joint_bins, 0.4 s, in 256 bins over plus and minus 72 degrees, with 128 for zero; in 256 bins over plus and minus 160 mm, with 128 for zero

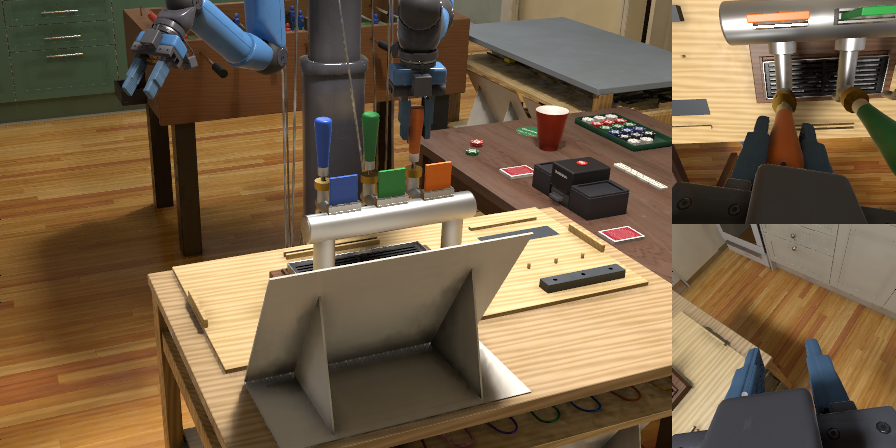R joints 44 -12 139 7 -78 -7, 392 -478 343, 63 -44 -64, -58 -82 0, 42. L joints -19 48 62 0 -110 18, 652 21 316, 0 0 -100, -2 -100 0, 29. Torso joints 840. Base. Camera 2181 -391 838, -90 16 -41, 17 99 1

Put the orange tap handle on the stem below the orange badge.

128 128 128 128 128 128 113 128 128 128 128 128 48 1 128 128 128 128
